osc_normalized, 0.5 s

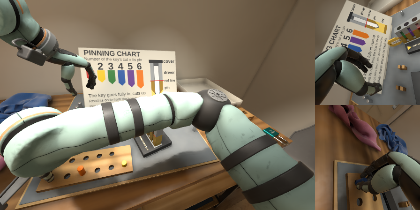R 460 169 46, 0 0 -100, 66 75 0, 8, tips 13 28 105, 17 49 106, 3 48 106. L 608 86 196, 7 4 -100, -73 68 -2, 36, tips 13 -15 105, 18 -64 105, 3 -64 106. Base. Head -16 17. Camera 259 -24 372, 78 -26 -57, -26 -96 9

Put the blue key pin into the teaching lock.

[0.126, -0.430, 0.255, 0.000, 0.000, 0.000, 0.66, -0.010, -0.075, -0.024, 0.007, 0.044, -0.002, 0.010, 0.030, -0.009, 0.000, 0.000, 0.000, 0.000, 0.000, 0.000, 0.10, 0.000, 0.000, 0.000, 0.000, 0.000, 0.000, 0.000, 0.000, 0.000, 0.000, 0.000, 0.000, 0.000, 0.000]
